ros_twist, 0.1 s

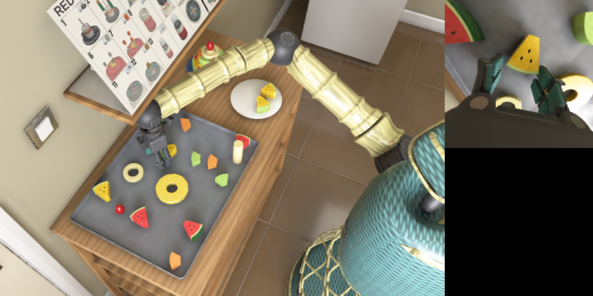R 834 -82 886, -1 -1 -100, -74 68 0, 65. Camera 481 570 2036, 11 -53 -84, -97 -22 1

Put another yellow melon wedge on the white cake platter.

twist: {linear: {x: 0.002, y: -0.003, z: -0.003}, angular: {x: 0.00, y: 0.00, z: 0.00}}
gripper: {position: 0.048}
